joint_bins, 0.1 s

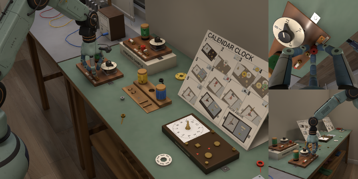R joints -27 33 91 -6 47 -156, 465 245 56, 0 0 -100, -99 -12 0, 27, tips 0 -21 146, 19 11 147, -19 11 147. Torso joints 221. Camera -102 -1228 979, 38 74 -56, 87 -50 -6

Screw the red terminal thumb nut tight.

128 128 128 128 128 124 48 128 128 128 128 128 128 128 128 128 128
